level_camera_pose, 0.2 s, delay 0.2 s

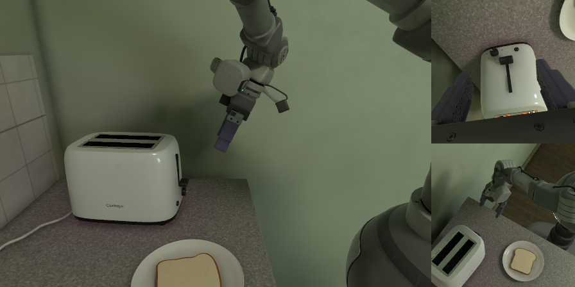R 18 202 600, -41 91 4, -9 0 -100, 80. Camera 406, 0 34 94, 100 0 0
R505551400459591504491500400080

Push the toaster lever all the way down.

done
